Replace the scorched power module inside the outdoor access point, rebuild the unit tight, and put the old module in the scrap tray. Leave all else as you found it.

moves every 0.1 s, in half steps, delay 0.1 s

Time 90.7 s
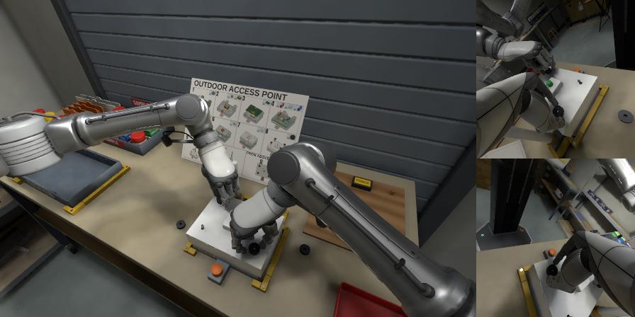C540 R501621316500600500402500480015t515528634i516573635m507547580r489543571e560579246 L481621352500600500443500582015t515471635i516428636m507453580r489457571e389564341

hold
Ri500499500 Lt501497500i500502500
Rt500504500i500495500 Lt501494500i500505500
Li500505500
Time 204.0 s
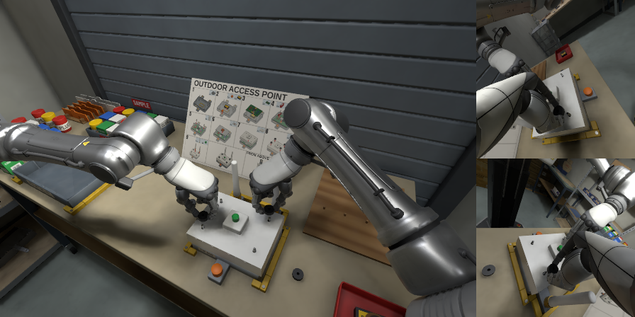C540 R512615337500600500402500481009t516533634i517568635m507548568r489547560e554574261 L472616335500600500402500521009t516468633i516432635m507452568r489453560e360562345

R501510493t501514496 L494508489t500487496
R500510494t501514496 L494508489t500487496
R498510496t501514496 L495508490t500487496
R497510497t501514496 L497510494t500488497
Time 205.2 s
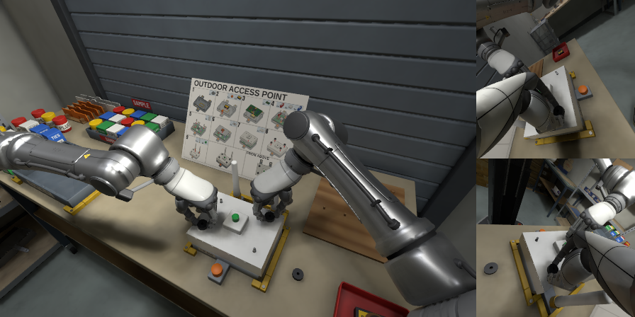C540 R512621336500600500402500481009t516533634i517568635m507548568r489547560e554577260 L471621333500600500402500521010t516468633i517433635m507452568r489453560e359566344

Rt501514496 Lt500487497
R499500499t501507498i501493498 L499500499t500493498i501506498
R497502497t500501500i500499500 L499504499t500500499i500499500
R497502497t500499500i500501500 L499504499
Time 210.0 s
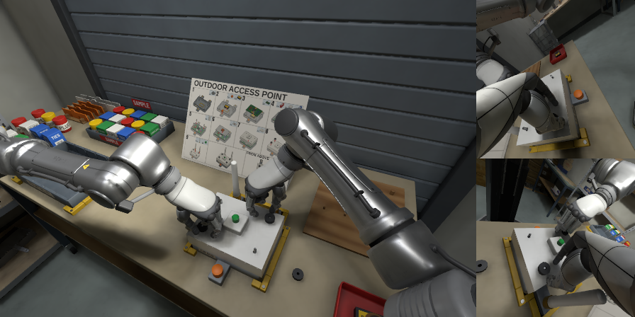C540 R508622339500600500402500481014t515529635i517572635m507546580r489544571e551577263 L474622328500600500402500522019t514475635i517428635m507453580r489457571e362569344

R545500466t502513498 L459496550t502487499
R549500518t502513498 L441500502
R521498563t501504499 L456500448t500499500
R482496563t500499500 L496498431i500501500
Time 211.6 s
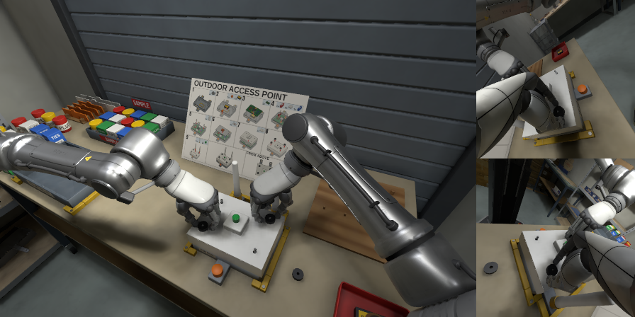C540 R512622336500600500402500481015t515529634i517573635m507546580r489544571e554577260 L471622332500600500402500522014t515471634i517428635m507453580r489457571e359567344

R510496471 L493500529
R522496482 L475498524
R520498513 L467498494
R506498558t500499500 L473498444
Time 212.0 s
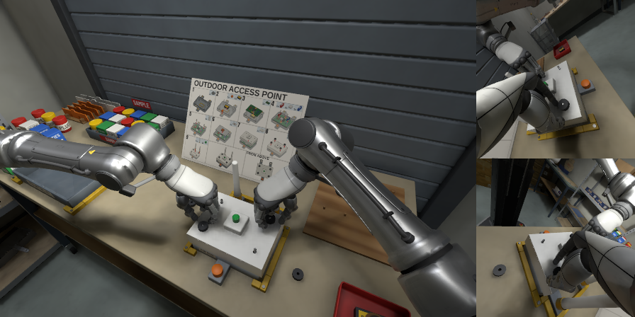C540 R515622331500600500402500481014t515529634i517573635m507546580r489544571e556577255 L470622338500600500402500522015t515471634i517428635m507453580r489457571e357565344

R481498562 L502500428
R452498529i499490498 L540504445i502511499
R447498478i500494499 L555500497i501506499
R475498433i500499500 L540496548
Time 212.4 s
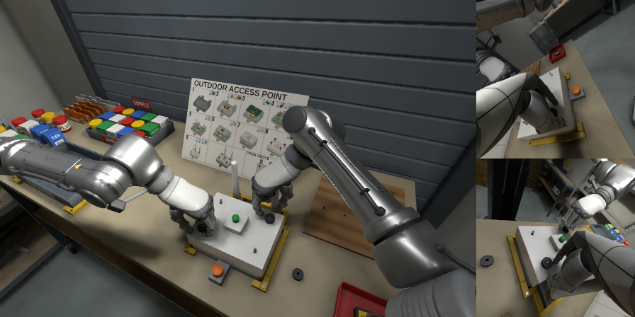C540 R511622341500600499402500481015t515528634i516573635m507546580r489544571e551577264 L471623328500600500402500521015t515471634i516427636m507453580r489457571e359569343

R513498433t500501500 L502496565i500499500
R545500466t503514499 L466498542t502488499i499499500
R547498520t502513499e498484514 L450500498t501493499e455492499
R521498563t501503500 L464498453t500498500
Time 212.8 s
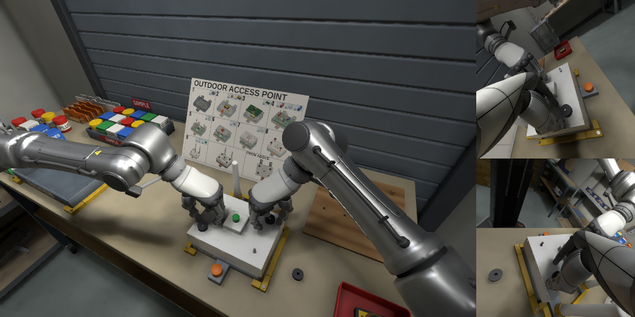C540 R513622331500600501402500481017t515527634i517572635m507547580r489544571e556578255 L472622337500600500402500521015t515472634i517428635m507453580r489457571e360566344

R484498564 L496500442
R453498530t500498500i499490498 L527502462t500501500
R450498478i500494499 L537498501t500501500i501503500
R475498430i500499500 L523496540i500501500
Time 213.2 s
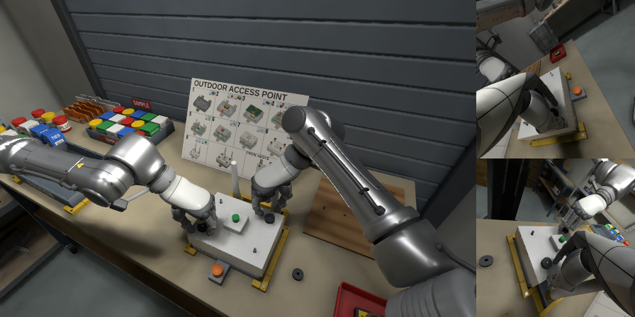C540 R511622341500600499402500481014t515530634i516573635m507546580r489544571e551576264 L471623328500600500402500522014t515471634i516427635m507453580r489457571e359568344

R513496433 L498496552
R545500466t502512498 L472498536t501493499
R546498518t502512498 L462498497
R521498563t501503500 L473498456t500499500
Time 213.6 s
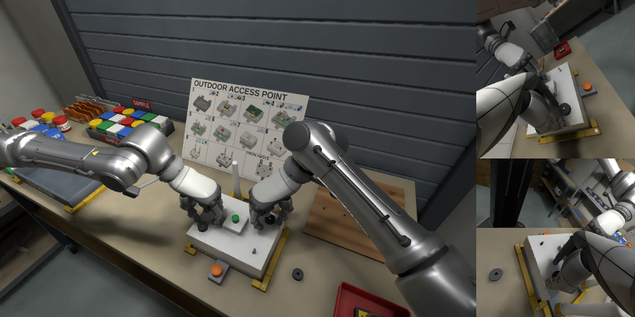C540 R513622331500600500402500481016t515527634i517572635m507547580r489544571e556577255 L472622337500600500402500522015t515472634i516428635m507453580r489457571e359566344

R484498564t500500501 L499500445
R453498530 L527502462i501505499
R450498478t500499500i500495499 L535500500
R475496433i500499500e528506455 L523496540
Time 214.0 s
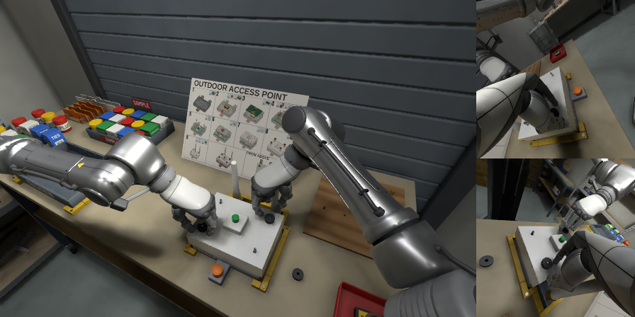C540 R511622341500600499402500481015t515529634i517573636m507546580r489544571e550577264 L471623328500600500402500522015t515471634i516427635m507453580r489457571e360568344

R512496434 L496496554
R540500469t502512498 L472498536t501492499
R539498517t502512498 L462498497t501497499
R513496556t501503500 L473498456
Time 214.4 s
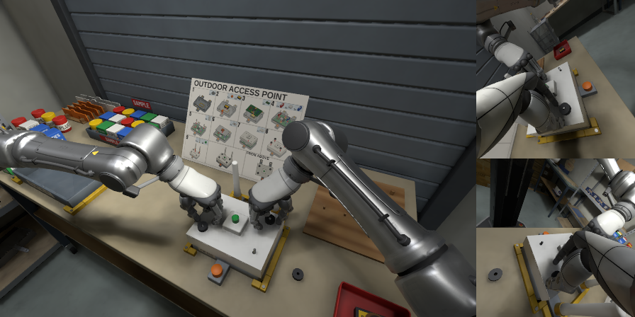C540 R512622331500600500402500481017t515527634i517572636m507547580r489544571e556577256 L471622337500600500402500522015t515472634i516428635m507453580r489457571e359566344

R484498553t500500501 L498500443t500501500
R464498524 L525502461
R465498481t500499500 L535498500
R487498444 L523496540e526484505
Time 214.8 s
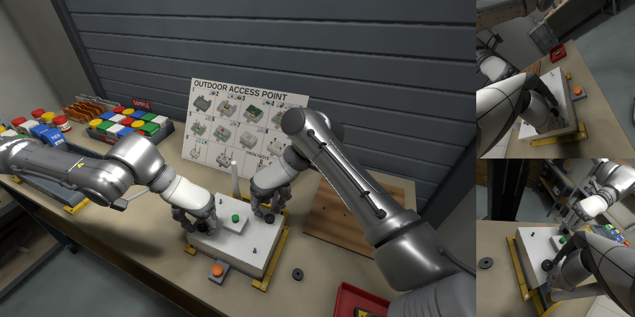C540 R511622340500600499402500481015t515529635i517573636m507547580r489544571e551577264 L471623328500600500402500522015t515471634i516427635m507453580r489457571e359568344

R514498444 L499496554e499478504
R534500472t502509499 L472498536t501492499
R532498513t501508499 L462498497t501497500
R507498551t500502500 L472498457t500499500
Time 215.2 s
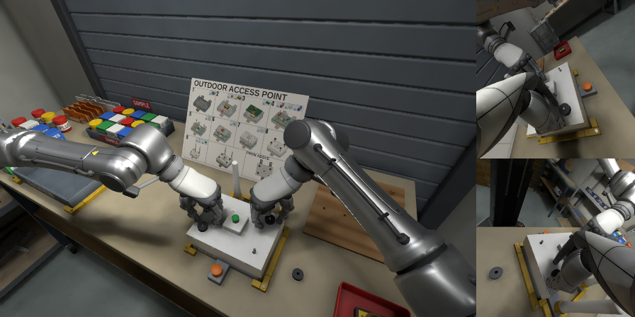C540 R513622331500600500402500481016t515527634i517573636m507547580r489544571e556577256 L472622336500600500402500522015t515472634i516427635m507453580r489457571e359565344

R481498553 L499500445
R464496524t500499500 L527502457
R465496481t500499500 L534498499
R487498444 L521496542
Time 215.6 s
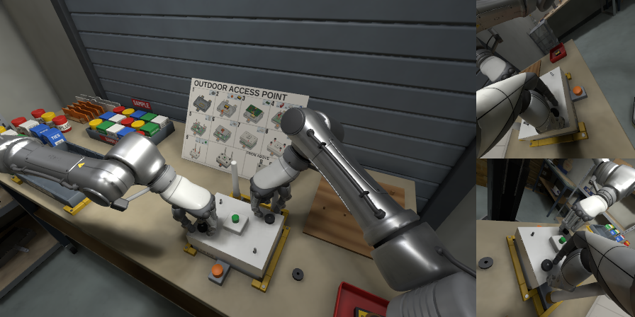C540 R511622340500600499402500481014t515529634i517573636m507547580r489544571e551577264 L471623328500600500402500521015t515471634i516427635m507453580r489457571e360568344

R514498444 L498496555
R534502472t502509499e519492477 L473498541t501493499
R533500514t501508499 L463500499
R509496552t500502500 L473498456
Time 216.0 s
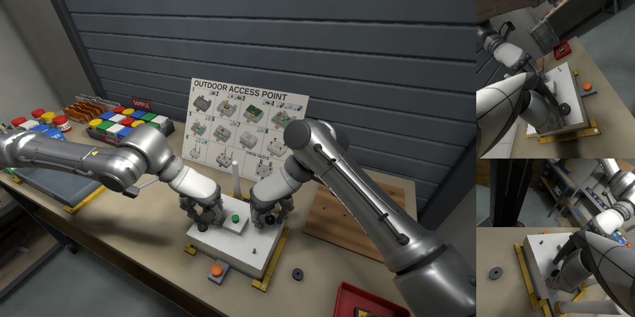C540 R513622331500600500402500481016t515527634i517573636m507547580r489544571e556577256 L471622337500600500402500521015t515472634i516427635m507453580r489457571e359565344

R482496552 L498498443
R463498523t500499500i499494499 L525502458t500501500
R464498480 L533498500
R485498445 L516496542
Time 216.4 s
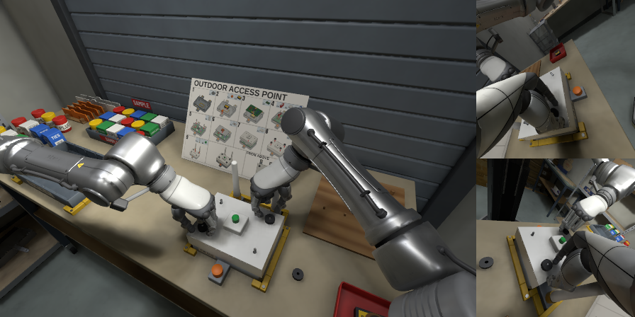C540 R511622340500600499402500481015t515529634i516573636m507547580r489544571e551577264 L471623328500600500402500522015t515471634i516427635m507453580r489457571e359568344

R512498446 L496498543t500498500
R534500472t501508499 L489500509t501494499e492494500
R532498513t501508499 L485500484t500498500e490500499
R510496551t500502500 L490500488t500499500e497498500
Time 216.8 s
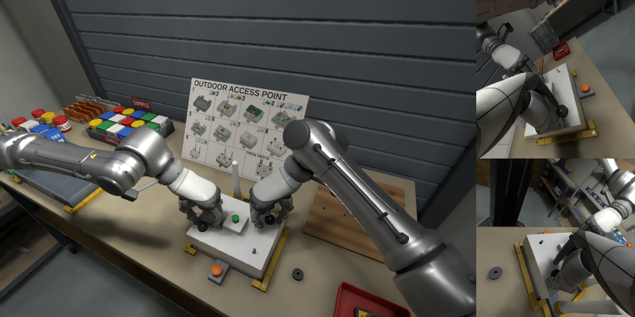C540 R513622332500600500402500481016t515527634i516573636m507546580r489544571e556577256 L472623334500600500402500522016t515472634i516428635m507453580r489457571e360566344

R482498552i500499500 Lt500499500e503502500
R463498525t500499500i500495499
R468500484
R495496449
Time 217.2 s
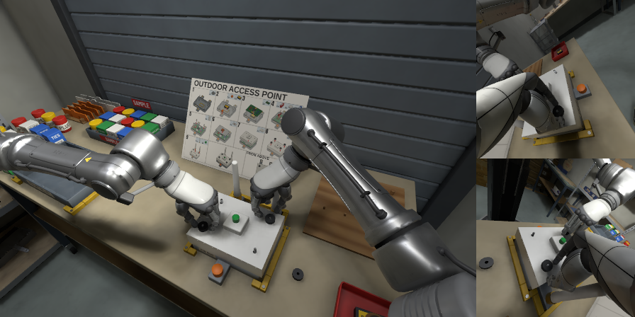C540 R511622340500600499402500481014t515529634i516573636m507546580r489544571e551577264 L471623333500600500402500522014t515471634i516428635m507453580r489457571e359566344

R512498454i500501500 Lt500501500i500499500
R512502490
R505502518t501505499 Li500499501
Rt500502500
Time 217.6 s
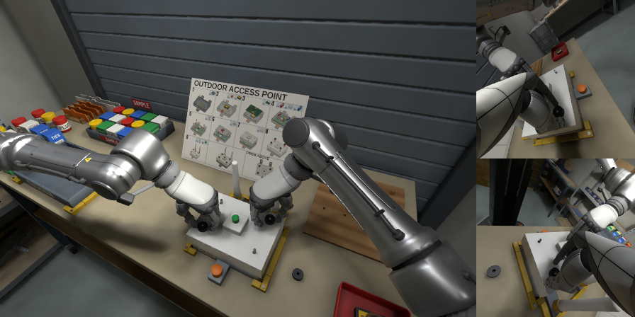C540 R512622333500600500402500481016t515527634i516573635m507546580r489544571e554578258 L471623332500600501402500522015t515472634i516427635m507453580r489457571e359566344

Ri500499500
Li499500500
hold
R500496492
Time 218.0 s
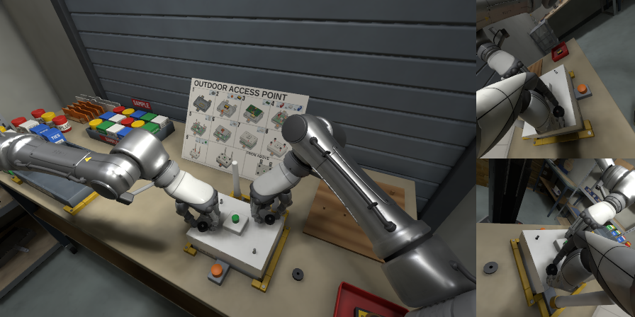C540 R512623336500600500402500481014t515529634i516573635m507547580r489544571e553578260 L471623332500600500402500522015t515472634i516427636m507453580r489457571e359566344

R502494480
R508494477
R518496484
R515498511
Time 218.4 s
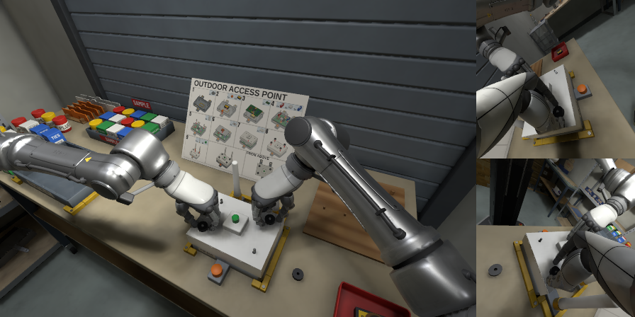C540 R513622333500600500402500481014t515529634i516572635m507547580r489544571e555578257 L471623332500600500402500522015t515472634i516427636m507453580r489457571e359566344

R500498547
R479498552
R460498531
R464500486e501502499 Lt500499500i500501499
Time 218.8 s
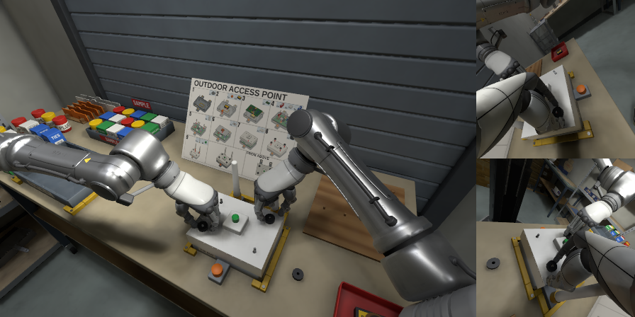C540 R513622339500600500402500481016t515529634i517576636m507547580r489544571e552577263 L471623332500600500402500522016t515472634i516427636m507453580r489457571e359566344

R487496444
R513496441
R534500466
R533498512t501507499
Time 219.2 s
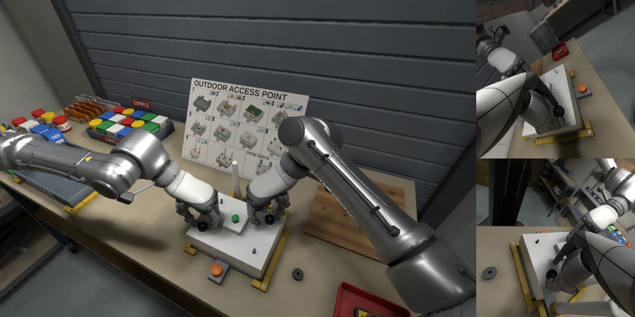C540 R510622332501600500402501481020t514524635i516573636m507547580r489544571e555577257 L471623333500600500402500522015t515471634i516428635m507453580r489457571e359566344

R512498552t501502500 Li500499501
R482500554t500500499
R461498530t500499500
R467498486
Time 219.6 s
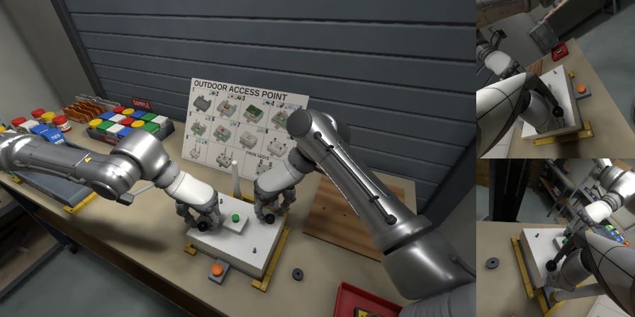C540 R513622339500600500402500481015t515530634i516575636m507547580r489544571e552577263 L471623332500600500402500522015t515471634i516428635m507453580r489457571e359566344

R495496446
R514498453
R512502492t501505499
R505502518t501504499
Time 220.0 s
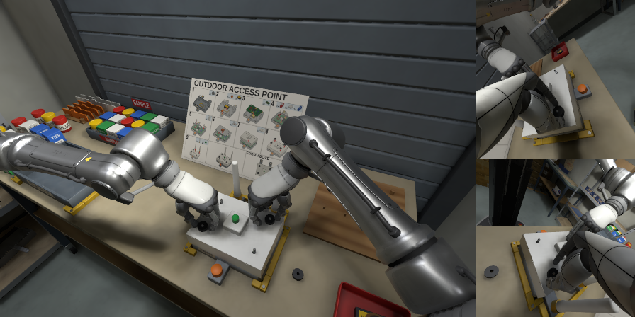C540 R511622333500600500402501481018t514526635i516573636m507546580r489544571e555578258 L471623332500600500402500522015t515471634i516428635m507453580r489457571e359566344

Rt500501500
R497498503
hold
hold
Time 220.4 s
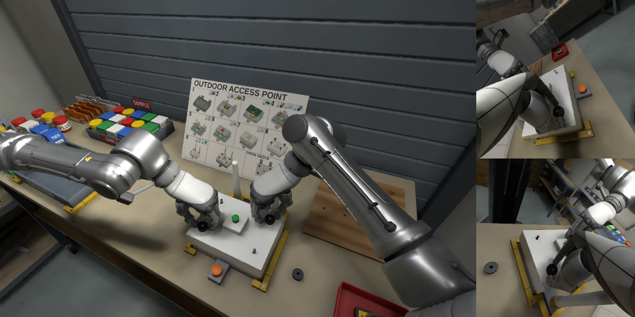C540 R512623336500600500402500481015t515529634i516573636m507547580r489544571e553578260 L471623332500600500402500522015t515471634i516427636m507453580r489457571e359566344

Rt501503500i500496500 Lt501497500i500504500
Ri500497499 Lt500498500i500503500
Rt501510498i501491498m500500499r500500499 Lt501491498i501509498m500500498r500500498
Rt500500499i500498500m499501500r500499500 L499502499t501484496i502516495m500500496r500500497
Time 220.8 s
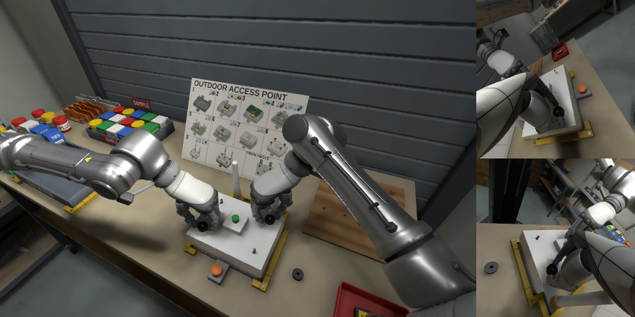C540 R512622336500600500402500481012t515530634i517570635m507547580r489544571e553578260 L471623332500600500402500522014t515471634i516429636m507453580r489457571e359566344

Rt500507498i500494499 Lt502479493i503519493r500500497
Rt501514496i502487496m500500497r500500497 Lt502480494i503517494m500500497r500500497
Rt502522493i503481493 Lt502479494i503518494m500500497r500500497
Rt502521493m500500497r500500497 Lt502479494m500500497r500500497
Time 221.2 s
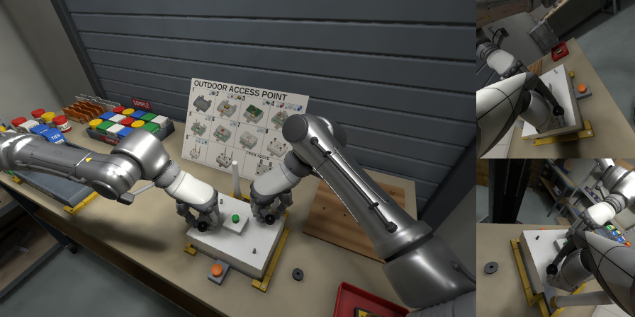C540 R512622336500600500402500481010t515531634i517568635m507547579r489543570e553578260 L471623332500600500402500522009t515468634i517433635m507453576r489457568e359566344

Rt502521494m500500497r500500497 Lt502479494m500500497r500499497
Rt502521494i503482494m500500497r500500497 Lt502479494m500500497r500499497
R497498497500522500500t502521494m500500497r500500497 L497502500500522500500t502479494m500500497r500499497
R499498499500562500500t502521493m500500497r500501497 L497502500501562501500t502480494m500500497r500499497
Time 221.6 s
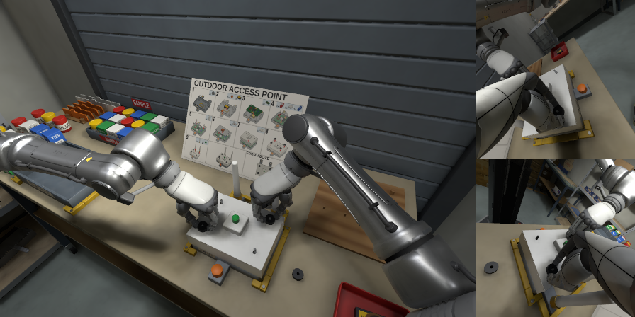C540 R512622336500600500402500481009t516532634i517567635m507547575r489544566e553578260 L471623332500600500402500522009t515468634i517433635m507452573r489456564e359566344

R500498497500574500500t502521493m500500497r500501497e529506442 L499500499500574500500t502480494m500500497
R500498497501544501500t502521493m500500497 L500500497499544499500t501481494m500499497r500499498
Rt502521493m500500497r500501498 Lt501481494r500498499
Rt502521494i502483494m500501497 L497500497t501481493
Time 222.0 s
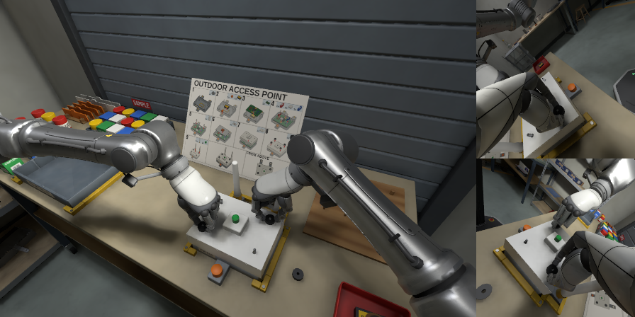C540 R512622336500600500402500520009t515532634i517566635m507547571r489544562e558579250 L471623333501600500418500557008t516467634i517433635m507452569r489455561e365561345

Rt502521494r500501499 Lt501481493
Rt502520494i502484494r500502499 Lt501481494
Rt502520494i502485495 Lt501481494
Rt502519494 Lt501481494
Rt502518494i502486495 Lt501481494
R499498499500518500500t502518494i501486495 L499500499501520501500t501481494
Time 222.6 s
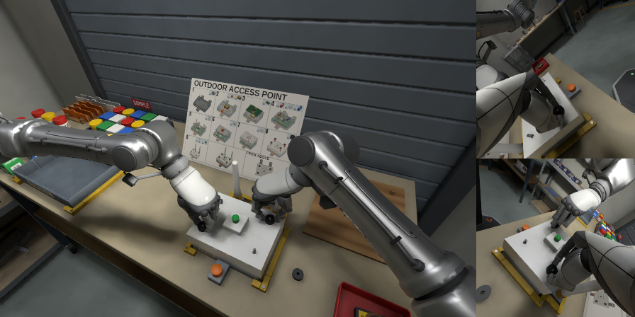C540 R512622336500600500402500521010t515532634i518566635m507548568r489547560e558579250 L471623333501600500418500558009t516467634i517433635m507451568r489453560e365561345

R499498499500560500500t502519494 L499500499501560501500t501481494
R500498497500578500500t502521493i501484494 L498500496500578500500t501481494
R500496497501550501500t503522493i502483494 L500500494497550500500t501482494
Rt503522493 L498500496499518501500t501481494
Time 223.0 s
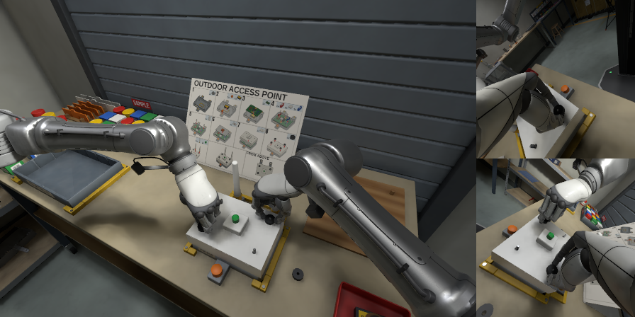C540 R512622336500600499415501552010t515532634i517567635m507548568r489547560e561580242 L471623333501600501442500582009t516467634i516432635m507451568r489453560e373562345

Rt502521494 Lt501481494
Rt502520494 Lt500482494
Rt502520493 Lt500482494i503519493
Rt502519494 Lt500482494
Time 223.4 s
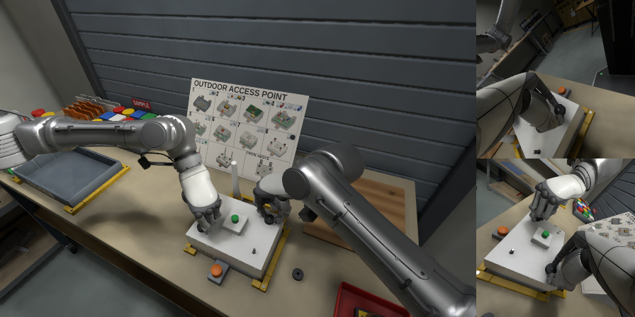C540 R512622336500600500419500558009t516533634i517567635m507548568r489547560e561580241 L472623333501600500449501586008t516467633i517433635m507451568r489453560e375562344

Rt502519494i502483494 Lt500482494
Rt502518494 Lt500482494
Rt501511497i501490497 Lt500489497i502511497
Rt500502500i501498500 Lt500498500i500502500
Rt500499500i501500500 Lt500501500i500499500
Ri500501500
Rt500500499 Lt500500499i500499500
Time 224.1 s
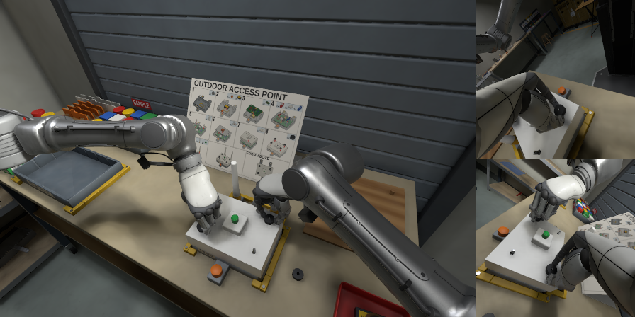C540 R512622336500600500419500558012t515531634i517569635m507548568r489547560e561580241 L471623333500600500449500586011t515469634i516432635m507451568r489453560e375562344

Ri500500499 Lt500500499i500499500
Rt500497500i501503500 Lt499503500i500496500
Rt499492500i501508500m500498503r500498504 Lt499507500i500491500m500500502r500502504
Rt499493500i500509500m500499506r500499505 Lt499507500i500489500m500501508r500501505
Rt499496500i499505500m500500506r500499506 Lt499506500i500490500m500502508r500501506
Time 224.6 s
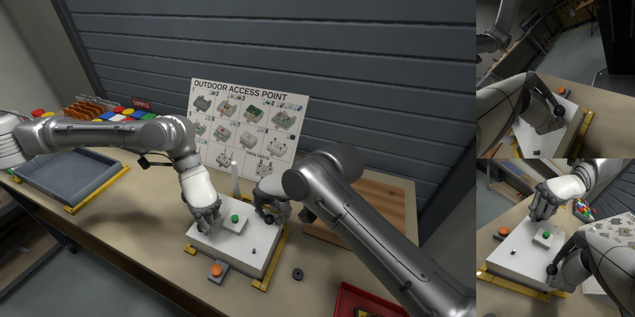C540 R512622336500600500419500559017t515528634i517573635m507548569r489547561e561581241 L471623332500600500449500586016t515472634i517428635m507451568r489454561e375562344

Ri499501500m500500507r500499506 Lt500502501i500493501m499501508r500501506
Rm500500506r500499505 Lt500499501i500494501m499500506r500502506
Rm500500505r500498504 Lt501490499i501507499m500500503r500502503
Lt501482496i501517497m500500497r500500498
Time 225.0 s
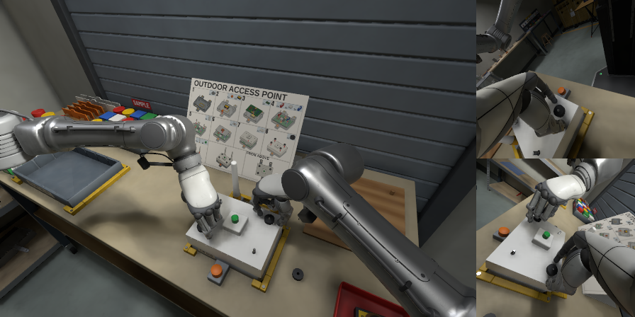C540 R512622336500600500419500559023t514523634i517578635m507547577r489545569e561581241 L471623332500600500449500586024t514477634i517419635m507453578r489456569e375562344

Lt502479494i502523495m500500496
Lt499508501i499496501m500500502r500500502
R497498497 Lt498511502i499491502m500500502
Lt498513502i499489502m500500502
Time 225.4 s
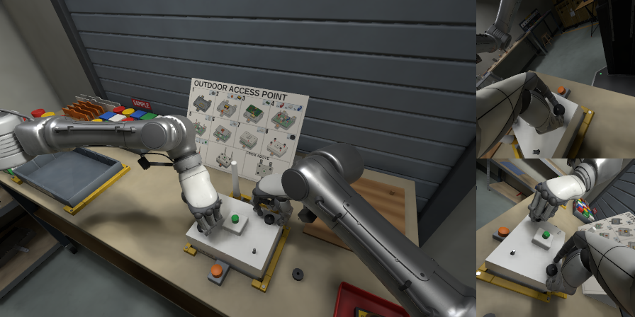C540 R512622336500600500419500558023t514523634i517578635m507547580r489543571e561581241 L471623333500600500449500586009t516468632i517430634m507453576r489456568e376562344

Lt498509501i499492501m500500502
Li499495501m500500502
R497492500 L499496499
R499480499 L499486499t500501500
